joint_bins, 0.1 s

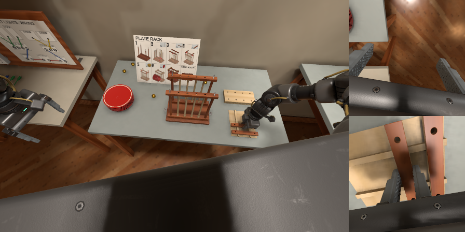R joints 66 58 -120 86 -38 -10 43, 388 -490 805, 0 0 -100, -96 27 0, 21. L joints 119 59 -122 129 -75 7 -143, 402 381 1132, 0 0 -100, -87 50 0, 110. Torso joints 895. Base. Head -11 61. Camera 114 -12 1573, 47 -9 -88, -18 -98 0

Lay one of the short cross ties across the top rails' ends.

137 131 122 136 126 127 132 0 128 128 128 128 128 128 128 255 128 128 128 128 128 128
